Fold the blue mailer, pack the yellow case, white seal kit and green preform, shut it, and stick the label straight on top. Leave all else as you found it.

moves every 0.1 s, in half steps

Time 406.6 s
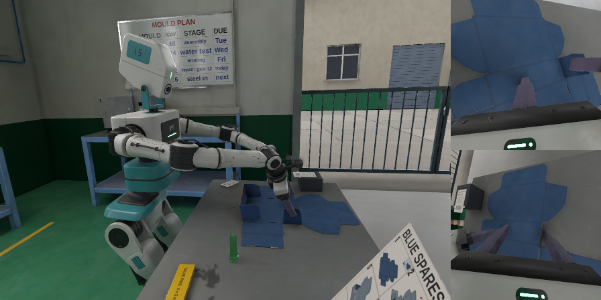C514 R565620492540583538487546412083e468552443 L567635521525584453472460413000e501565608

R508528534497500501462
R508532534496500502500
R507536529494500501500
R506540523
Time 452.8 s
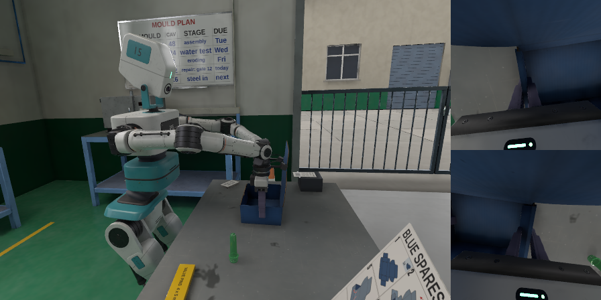C514 R534628488501600502481502402022e471540449 L543636546502600500481501402009e503554607

R498512492
R498514492496500502490
R498522492496500502490
R498532492496500502490
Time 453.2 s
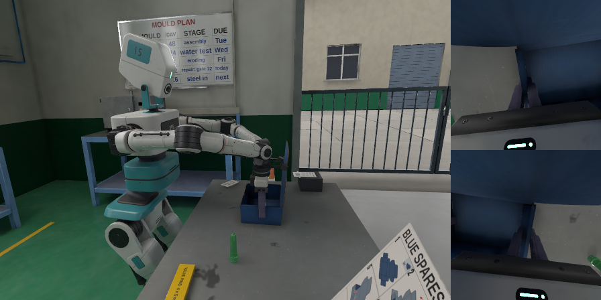C514 R534628488501600502481503402020e471540449 L543636546502600500481501402009e503554607

R498542492
R498552492
R498560492
R498566492
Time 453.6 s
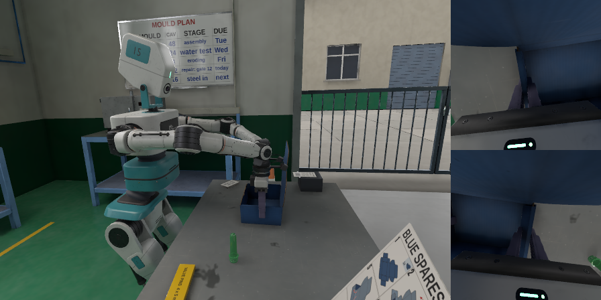C514 R534629488502600502481502402021e471541449 L543636546502600500481501402009e503554607

R497564491496500502490
R495556489496500502490
R495544489497500505490
R495534489497500505490
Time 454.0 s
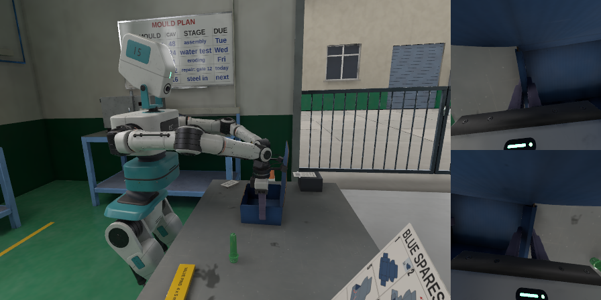C514 R534630488502600502481503402022e472542449 L543636546502600500481501402009e503554607

R494532491
hold
hold
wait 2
R494516494
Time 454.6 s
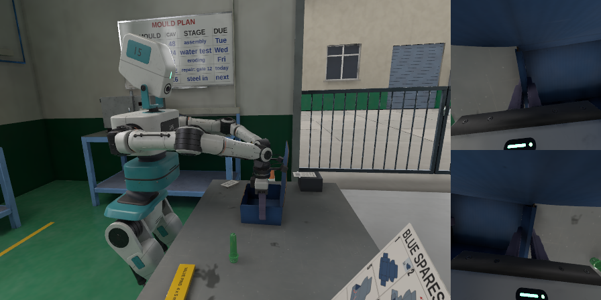C514 R534630488502600502481503402021e471542449 L543636546502600500481501402009e503554607

R496500495
R496494495
R498492496496500502490
R498492496496500502491
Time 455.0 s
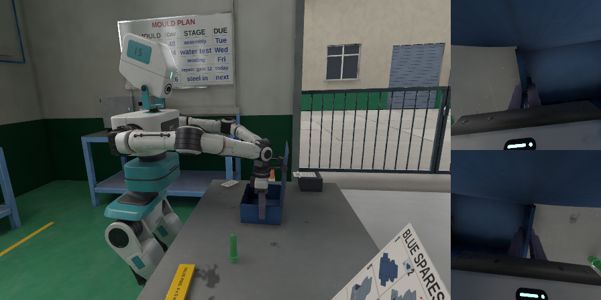C514 R533630487501600502480502402017e471541449 L543636545502600500480500402009e503554608

R499494497497500501491
R499496497499498502492
R501500498499498502492
R501510503
